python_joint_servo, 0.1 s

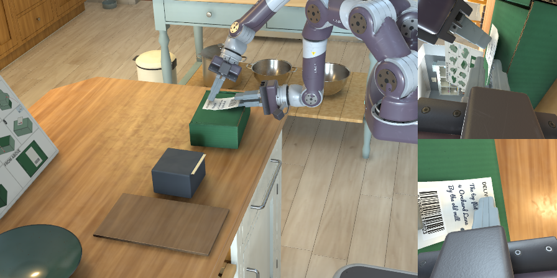R joints -11 53 9 74 -119 -32 39, 621 19 96, 32 53 -79, 91 8 42, 0. L joints -37 43 41 95 42 -80 -90, 530 21 97, 98 8 -15, -15 -2 -99, 12. Torso joints 791. Base. Camera 52 1666 983, 29 -81 -51, -95 -31 -5
right.servo_j([-0.184, 0.924, 0.164, 1.284, -2.072, -0.555, 0.675])
right.gripper.move(0.000)
left.servo_j([-0.640, 0.752, 0.711, 1.659, 0.725, -1.403, -1.576])
left.gripper.move(0.012)
torso.move(0.791)
base.move(0.000, 0.000, 0.000)

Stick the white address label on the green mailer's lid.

right.servo_j([-0.184, 0.930, 0.163, 1.279, -2.073, -0.555, 0.676])
left.servo_j([-0.640, 0.751, 0.711, 1.658, 0.725, -1.404, -1.574])
